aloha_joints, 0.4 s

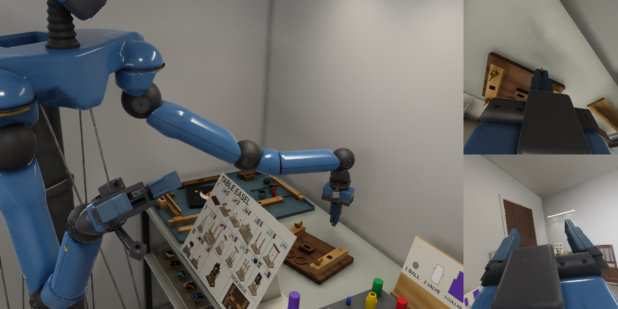R joints 8 10 144 -1 -28 0, 528 -278 581, 80 -12 59, -14 -99 0, 94. L joints 40 53 39 0 -92 52, 564 622 97, 0 0 -100, 100 3 0, 3. Torso joints 647. Base. Camera 983 -799 943, -47 79 -40, 85 52 3
[0.696, 0.932, 0.679, -0.006, -1.611, 0.903, 0.03, 0.136, 0.175, 2.513, -0.013, -0.487, 0.006, 1.00, 0.647, 0.000, 0.000, 0.000]

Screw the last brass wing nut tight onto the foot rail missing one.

[0.545, 0.912, 0.729, -0.001, -1.642, 1.099, 0.00, 0.135, 0.175, 2.513, -0.013, -0.487, 0.004, 1.00, 0.647, 0.000, 0.000, 0.000]
